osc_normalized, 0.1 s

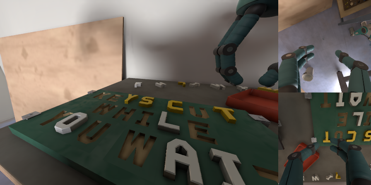R 396 -92 104, 0 0 -100, 0 100 0, 27, tips 0 -22 146, 12 22 147, -12 22 146. L 252 638 151, 0 0 -100, -43 -90 0, 56, tips 0 37 145, 12 -35 147, -12 -36 146. Base. Camera 184 33 131, 88 32 -34, 34 -94 0

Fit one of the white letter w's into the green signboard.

[0.000, 0.000, 0.000, 0.000, 0.000, 0.000, 0.57, 0.000, 0.000, 0.000, 0.000, 0.000, 0.000, 0.000, 0.000, 0.000, 0.000, 0.000, 0.000, 0.000, 0.000, 0.000, 0.11, 0.000, 0.000, 0.000, 0.000, 0.000, 0.000, 0.000, 0.000, 0.000, 0.001, -0.062, 0.057]
